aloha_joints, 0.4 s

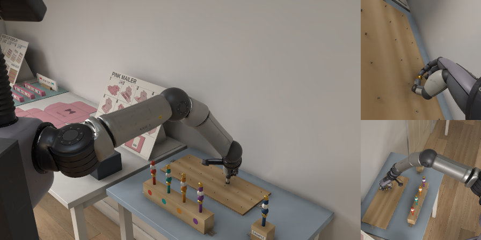R joints 110 41 -18 65 -106 28 77, 510 -500 10, 0 0 -100, 100 -6 0, 4, tips 14 26 90, 15 48 91, 6 37 59, -8 34 53. Torso joints 786. Base. Camera -625 -527 764, 90 16 -41, 17 -99 -1
[1.914, 0.715, -0.312, 1.139, -1.852, 0.489, 1.339, 0.05, 0.014, 0.026, 0.090, 0.015, 0.048, 0.091, 0.006, 0.037, 0.059, -0.008, 0.034, 0.053, 0.786, 0.000, 0.000, 0.000]

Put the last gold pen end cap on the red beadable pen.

[2.374, 0.733, -0.367, 1.610, -1.728, 0.210, 1.055, 0.01, 0.014, 0.028, 0.090, 0.015, 0.046, 0.091, 0.006, 0.037, 0.059, -0.008, 0.034, 0.052, 0.786, 0.000, 0.000, 0.000]
